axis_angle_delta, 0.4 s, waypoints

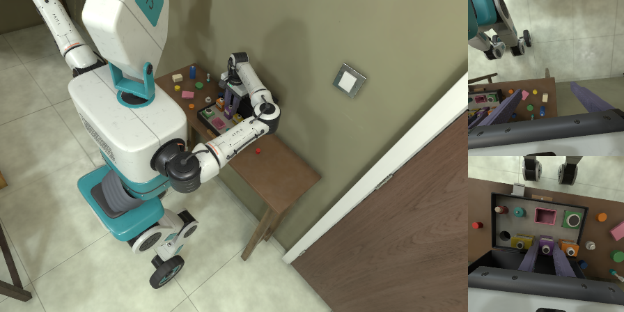R 504 8 72, 0 0 -100, 5 100 0, 35. L 341 389 262, 0 0 -100, 0 100 0, 128. Base. Camera -204 -559 980, 48 33 -81, 71 -69 14

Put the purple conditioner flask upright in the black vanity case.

right position: 0.0 0.0 -0.5; rotation: 0.18 -0.96 -0.21 0.1; gripper: 5.0
base: 0.0 0.0 0.0
